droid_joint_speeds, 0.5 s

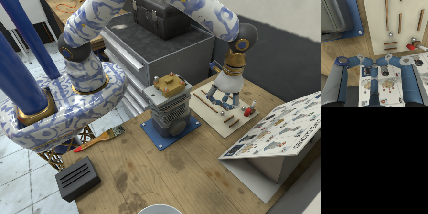R joints 51 44 0 78 0 58 -11, 411 -432 148, 1 -1 -100, 77 -63 1, 10, tips 0 -13 131, 12 7 131, -11 6 131. Torso joints 578. Base. Camera -11 -678 622, 36 58 -73, 82 -57 -4

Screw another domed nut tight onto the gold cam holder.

[0.41, -0.48, 0.49, 0.39, -0.24, 0.12, -1.74, 1.00, 0.000, 0.000, 0.000, 0.000, 0.000, 0.000, 0.000, 0.000, 0.000, -0.001, 0.000, 0.000, 0.000]
